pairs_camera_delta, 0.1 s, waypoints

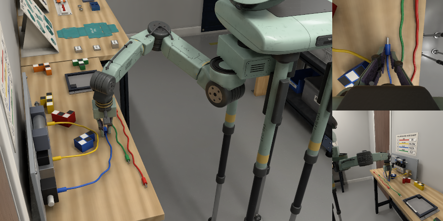R -235 76 1561, -7 70 71, 97 -10 20, 13. Base. Camera 973, 2 -82 -57

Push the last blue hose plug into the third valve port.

position x=+0 y=-14 z=-11 rotation rx=+0.2 ry=+0.2 rz=-0.5 grip=-13 | base forward=+0 left=+0 turn_left=+0.0
